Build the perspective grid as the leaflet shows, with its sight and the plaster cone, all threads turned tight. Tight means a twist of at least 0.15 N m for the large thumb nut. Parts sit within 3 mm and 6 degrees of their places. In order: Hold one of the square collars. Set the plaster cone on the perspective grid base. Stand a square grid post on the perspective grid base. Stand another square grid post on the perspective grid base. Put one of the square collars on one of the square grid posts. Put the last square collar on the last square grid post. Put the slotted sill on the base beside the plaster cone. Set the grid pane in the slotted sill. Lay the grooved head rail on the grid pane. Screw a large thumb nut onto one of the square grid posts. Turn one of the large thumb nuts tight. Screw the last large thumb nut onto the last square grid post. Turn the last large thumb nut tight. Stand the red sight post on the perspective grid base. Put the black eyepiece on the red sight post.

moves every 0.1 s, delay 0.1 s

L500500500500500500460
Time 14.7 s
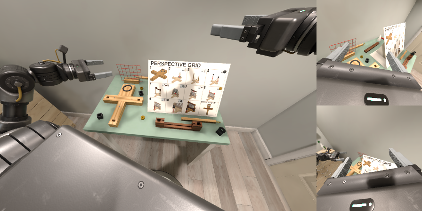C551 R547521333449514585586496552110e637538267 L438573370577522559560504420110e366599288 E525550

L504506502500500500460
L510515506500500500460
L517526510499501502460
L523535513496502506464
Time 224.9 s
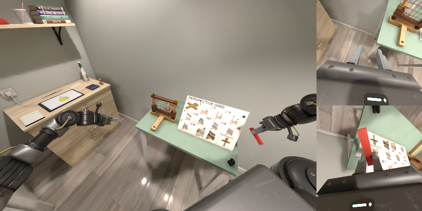C539 R642633349468592522406472482019e654557275 L422639381526570566593499464043e385593276 E477539

R438502508500494513500
R439507510501495511500
R441511511502495509500
R443514511503496507500
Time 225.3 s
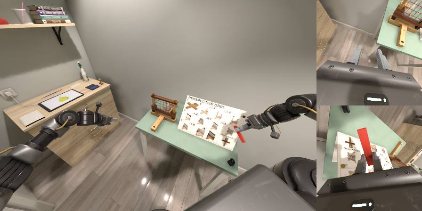C539 R618633352450585519414455475019e653559278 L422639381526570566593499464043e385593276 E477539

R444515512504497506500e496507519
R444516514505498504500e494506522
R444516515505499503500
R445517515506500502500
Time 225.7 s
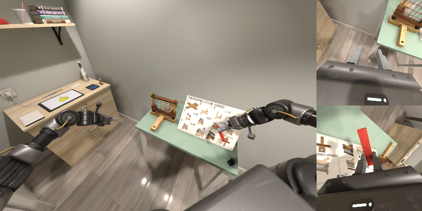C539 R595639357443579520420450468019e651561286 L422639381526570566593499464043e385593276 E477539

R446518516507501501500
R447518517508503499500
R447518518509504499500
R447517518510506498500
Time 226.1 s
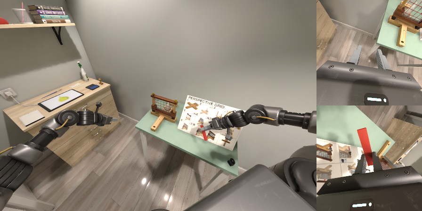C539 R573646364442576528419452465019e646561300 L422639381526570566593499464043e385593276 E477539

R447517519511508497500
R448515519513509497500e466516545
R453514517512509497500e465521540
R469509511508507498500e475517526
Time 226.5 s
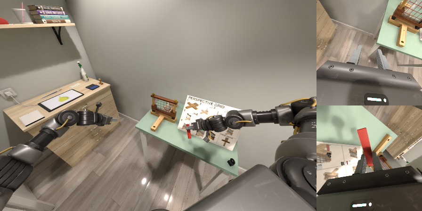C539 R554651371448573543415459466019e634564318 L422639381526570566593499464043e385593276 E477539

hold
hold
R500501498
hold
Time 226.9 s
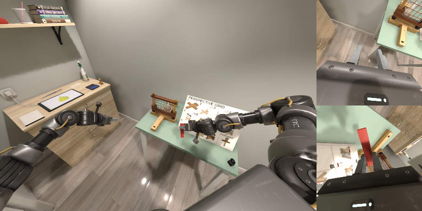C539 R544654374453570554412464469019e628568325 L422639381526570566593499464043e385593276 E477539

R489503505503502498500
R473506513509507497500
R461507518513511496500
R460506518515513496500
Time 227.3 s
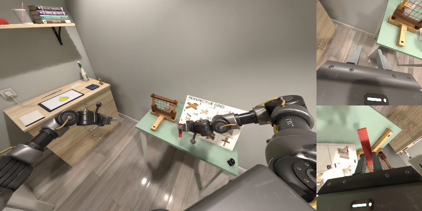C539 R539655377456568559410468471019e623571329 L422639381526570566593499464043e385593276 E477539

R464504517515514495500
R466503515514514494500e443534523
R467502515514514493500e433527524
R468502515513514492500e426519523
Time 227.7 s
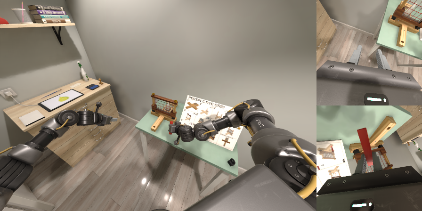C539 R524658384474556578404479483019e602585339 L422639381526570566593499464043e385593276 E477539

R469501514512514491500
R470499514512515491500
R474498512512515492500
R476497511512515493500
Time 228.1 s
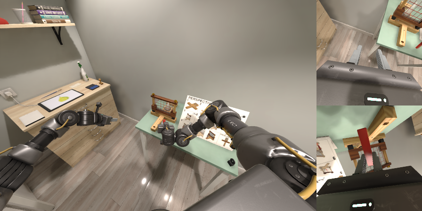C539 R511659389496543590400492500019e573592347 L422639381526570566593499464043e385593276 E477539

R479496510512515494500
R480496509512515494500
R481495508512515494500
R482496507512515494500
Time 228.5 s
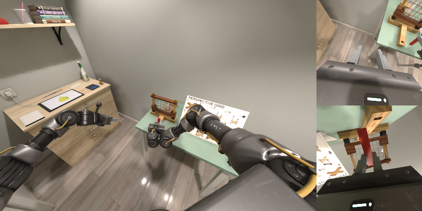C539 R502657394520526595402499521019e550598344 L422639381526570566593499464043e385593276 E477539

R485497506512514495500
R487499505511513496500
R490502504509511497500
R493506502507508498500
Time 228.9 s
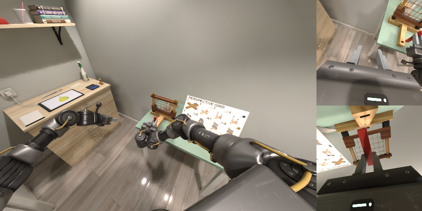C539 R495656397540508591409501541019e532607335 L422639381526570566593499464043e385593276 E477539

R497507501504504499500
hold
hold
hold
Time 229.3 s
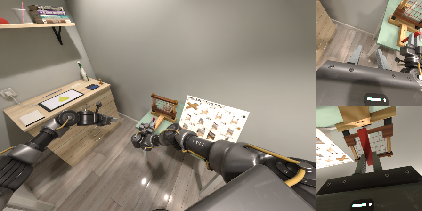C539 R494658397548501588412499548019e524613327 L422639381526570566593499464043e385593276 E477539

hold
hold
R499506499
R499512499
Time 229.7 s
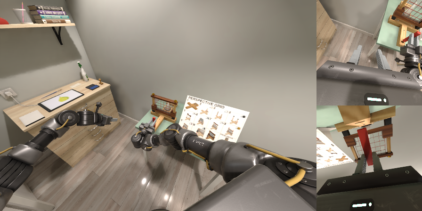C539 R493659397547501588412499547019e524613327 L422639381526570566593499464043e385593276 E477539

R499516498
R500515500
R499519499
R500522501
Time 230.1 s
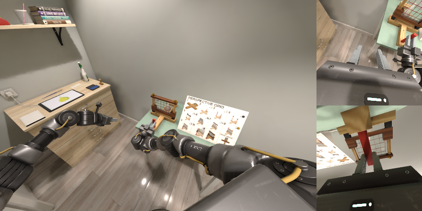C539 R493664398548500588412499548019e520617322 L422639382526570567593499464043e385593277 E477539

R500512501
hold
hold
hold
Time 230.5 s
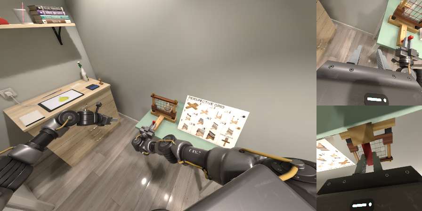C539 R493668397547501588412499547019e517620316 L422639381526570566593499464043e385593276 E477539

hold
R500501500499500500517
hold
hold
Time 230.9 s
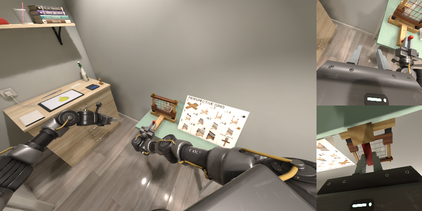C539 R493668397547501588412500547026e517620316 L422639381526570566593499464043e385593276 E477539

hold
hold
hold
R493499488
R487499477
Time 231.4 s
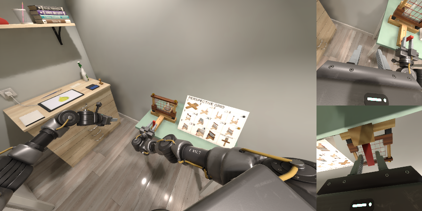C539 R493668397547502588412500547036e518620316 L422639381526570566593499464043e385593276 E477539

R489501471495499501500
R499502474489497501522
R520503483484496502500
R540503490483495502500
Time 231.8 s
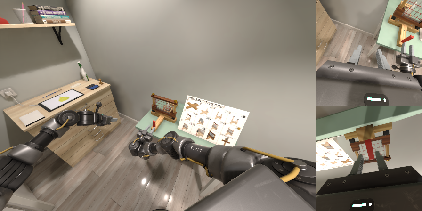C539 R490668387545509589411502545036e522618322 L422639381526570566593499464043e386593276 E477539

R554502495484496502500
R558501495485496502500
R558500494487496501500
R558500493488496501500
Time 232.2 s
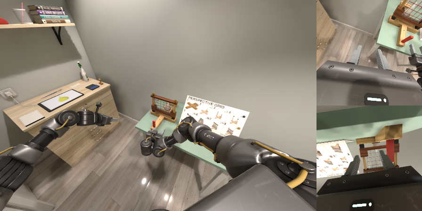C539 R508670383539531587408510537058e546609337 L422639381526570566593499464043e385593276 E477539

R559500491489496501500
R558500490489496502500
R556500488490496502500
R556499486490496501500
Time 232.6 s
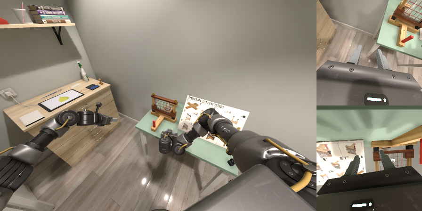C539 R532670380532546583405514529058e573600343 L422639381526570566593499464043e385593276 E477539

R554498483491496501500
R555498480491496501500e562480483
R553498478491496502500
R551499477491496502500
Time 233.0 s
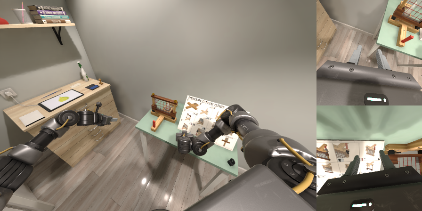C539 R555669373526557577404515521058e598592339 L422639381526570566593499464043e385593276 E477539

R543499478492496501500
R536499481493497501500e552497458
R532499482494497501500e552498450
R538498479493496501500e552485448
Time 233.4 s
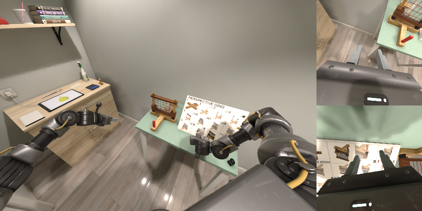C539 R573668364521567571402515514058e621587325 L422639381526570566593499464043e385593276 E477539

R544496473492495502500e545465456
R548496468491495503500
R546497464490495503500
R544498462490494503500
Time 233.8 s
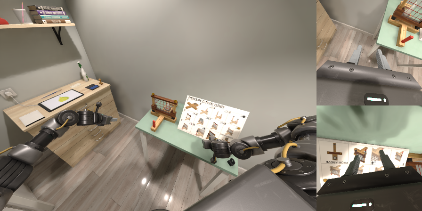C539 R591667354515575565401514506058e640575307 L422639381526570566593499464043e385593276 E477539

R543499460489493503500
R542500459488493503500
R540502459487492504500
R534506462487491504500
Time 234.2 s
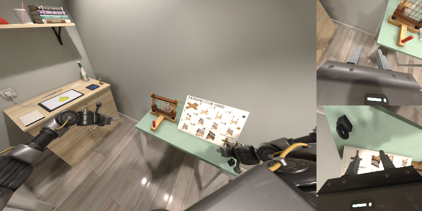C539 R609667338506584553401510495058e648557295 L422639381526570566593499464043e385593276 E477539

R524509470487491505500
R515510480489493504500
R506510491492495503500
R501507497495497501500
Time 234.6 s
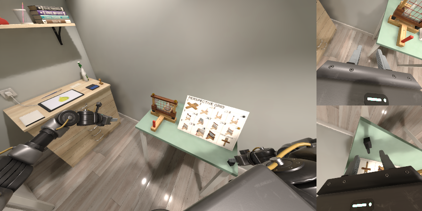C539 R620670325495593538402502482058e649547291 L422639381526570566593499464043e385593276 E477539

hold
hold
R499511502500499501500
R499523504
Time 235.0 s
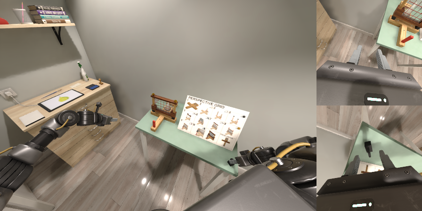C539 R621672324494594533402501479058e649548291 L422639381526570566593499464043e385593276 E477539

R499528504500499500500
R499526504
R499519504
R499513502
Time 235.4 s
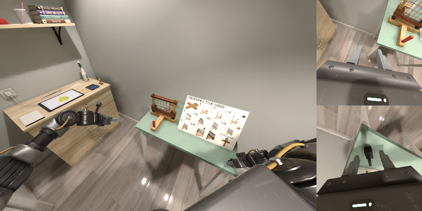C539 R620682326492594533402500478058e648557295 L422639381526570566593499464043e385593276 E477539

R499506500
R499502500
hold
R500500500500500500460
R500500500500500500460
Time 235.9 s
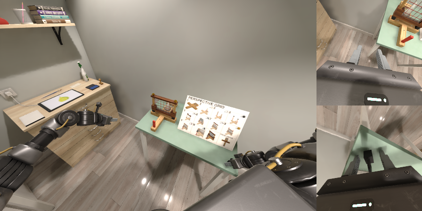C539 R620685326493594533402500478058e647560297 L422639381526570566593499464043e385593276 E477539

R500500500500500500460
R500500500500500500460
R500500500500500500462
hold
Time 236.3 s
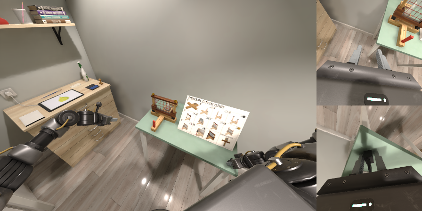C539 R620686326493594533402500478024e647561297 L422639381526570566593499464043e385593276 E477539

R500498500
R500493500
R500486500
R500480499
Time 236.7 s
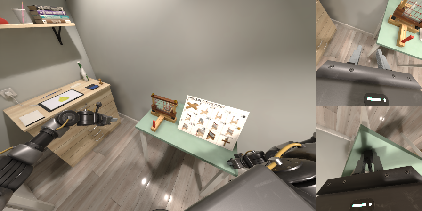C539 R620684326493594533402500478021e647560296 L422639381526570566593499464043e385593276 E477539

R499477499
R499480500
R500486500
R500492500
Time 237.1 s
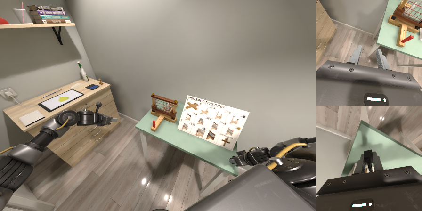C539 R620676326493594533402500478021e649552294 L422639381526570566593499464043e385593276 E477539

R500497500
hold
hold
hold
R492492505
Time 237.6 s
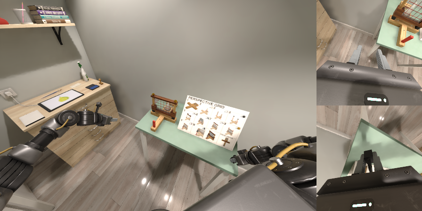C539 R620674326493594533402500478021e649550293 L422639381526570566593499464043e385593276 E477539

R481484512
R468483520
R458487525
R452491527
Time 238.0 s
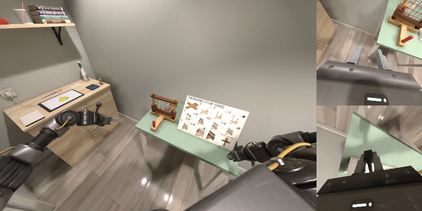C539 R613669331493594533402500478021e649550293 L422639381526570566593499464043e385593276 E477539

R451493528500499500500
R451494528500495500500
R450495528500491500500
R450495527500488500500
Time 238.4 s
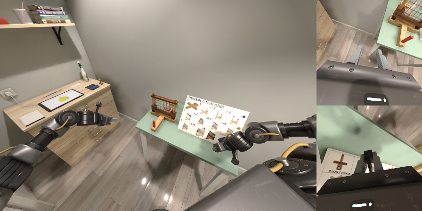C539 R593666342492594533403500475021e645561301 L422639381526570566593499464043e385593276 E477539

R450495527500486500500
R450494527500485500500e474526533
R450494527500485500500e470522535
R451494527500486500500
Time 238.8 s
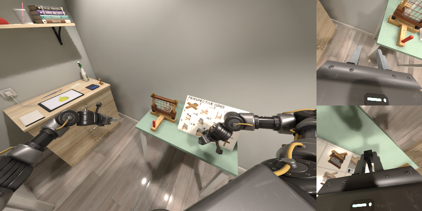C539 R572664353485594531410500457021e636574313 L422639381526570566593499464043e385593276 E477539

R450494526500486500500
R450493526500486500500
R450492527500486500500
R450492527500486500500
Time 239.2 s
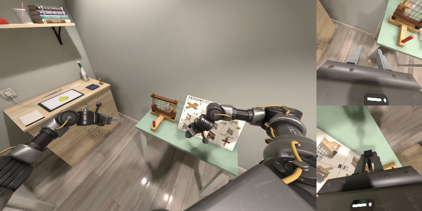C539 R551661364479594527420500440021e622581327 L422639381526570566593499464043e385593276 E477539

R451492526500486499500
R451491526501485500500
R451491526501485500500
R451491526500485500500e454496523
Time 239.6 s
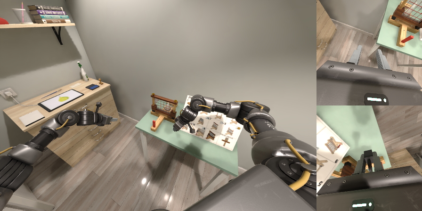C539 R530658375474594522435500424021e604585339 L422639381526570566593499464043e385593276 E477539

R451491526500486500500e450493522
R452492527501490500500
R452493527501495500500
R455496525
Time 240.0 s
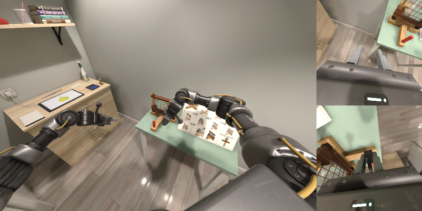C539 R510655386471594516451500413021e584583347 L422639381526570566593499464043e385593276 E477539

R461500522
R472506515
R484509509
R494508504
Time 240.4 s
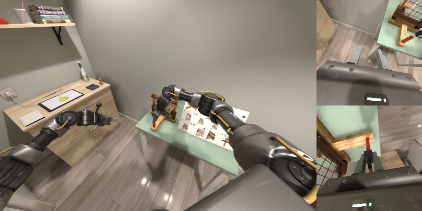C539 R494655395470594516452500412021e564582351 L422640381526570566593499464043e386593276 E477539

hold
hold
hold
hold
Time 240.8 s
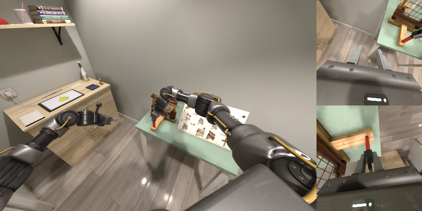C539 R492657396470594517452500412021e561583351 L422639381526570566593499464043e385593276 E477539

R500505500
R501510500
R501512500
R501511500
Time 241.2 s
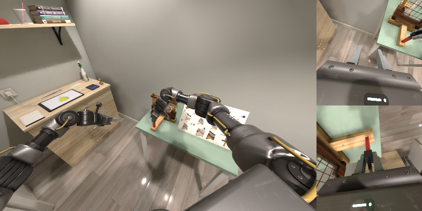C539 R492660396470594517452500412021e561584350 L422639381526570566593499464043e385593276 E477539

R500511499
R500511499
R500507500
hold
